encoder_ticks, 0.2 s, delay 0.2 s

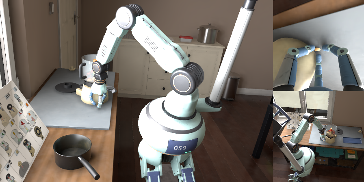R joints 135 55 105 4 20 -86, -439 -343 31, -16 -2 -99, 59 -81 -8, 25, tips 0 -21 146, 18 10 146, -18 11 146. Torso joints 206. Base. Camera 887 -473 694, -89 24 -39, 22 97 9
3588,2676,3244,2097,2270,1073,25,0,-21,146,18,10,146,-18,11,146,206,0,0,2048

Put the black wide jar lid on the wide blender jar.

3588,2675,3245,2097,2270,1073,15,0,-17,145,14,8,145,-14,8,144,206,0,0,2048
